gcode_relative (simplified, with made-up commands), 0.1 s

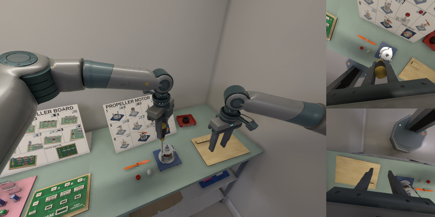R 467 -343 188, 0 0 -100, -16 99 0, 56. L 552 -100 235, 0 0 -100, 71 -70 0, 29. Base. Camera 143 -21 667, 80 -17 -57, -20 -98 0

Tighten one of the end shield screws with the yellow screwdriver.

T2 G91 G1 X-0.4 Y-0.2 Z-2.0 A0.0 B0.0 C4.6 S18.7
